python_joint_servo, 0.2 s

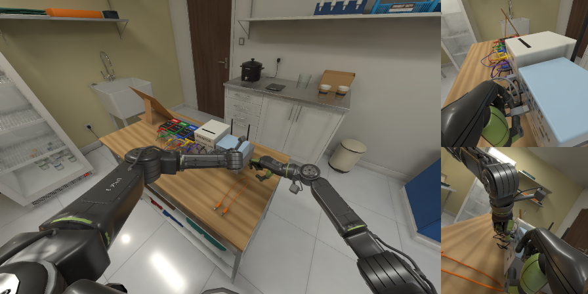R joints 45 20 -43 66 108 -50 -62, 574 3 116, 7 61 -79, 35 72 59, 18, tips 17 24 107, 17 70 107, 6 43 74, -10 40 66, -21 39 59. L joints 74 21 -94 79 29 -90 149, 630 155 91, 49 -11 -87, -29 -96 -4, 3, tips 18 -33 107, 19 -58 109, 6 -45 63, -10 -43 56, -22 -42 51. Torso joints 468. Base. Head 16 39. Camera 108 23 628, 75 21 -63, 27 -96 0
right.servo_j([0.793, 0.352, -0.750, 1.156, 1.882, -0.880, -1.087])
right.gripper.move(0.018)
right.move_thumb(0.017, 0.024, 0.107)
right.move_index(0.017, 0.070, 0.107)
right.move_middle(0.006, 0.043, 0.074)
right.move_ring(-0.010, 0.040, 0.066)
right.move_little(-0.021, 0.039, 0.059)
left.servo_j([1.285, 0.375, -1.646, 1.385, 0.514, -1.564, 2.592])
left.gripper.move(0.003)
left.move_thumb(0.018, -0.033, 0.107)
left.move_index(0.019, -0.058, 0.109)
left.move_middle(0.006, -0.045, 0.063)
left.move_ring(-0.010, -0.043, 0.056)
left.move_little(-0.022, -0.042, 0.051)
torso.move(0.468)
base.move(0.000, 0.000, 0.000)
head.move(0.273, 0.681)

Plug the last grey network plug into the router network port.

right.move_thumb(0.017, 0.024, 0.106)
right.move_middle(0.006, 0.044, 0.074)
right.move_ring(-0.010, 0.041, 0.066)
left.servo_j([1.285, 0.371, -1.645, 1.375, 0.513, -1.559, 2.588])
left.gripper.move(0.000)
left.move_thumb(0.021, -0.055, 0.093)
left.move_index(0.023, -0.036, 0.093)
left.move_ring(-0.010, -0.042, 0.056)
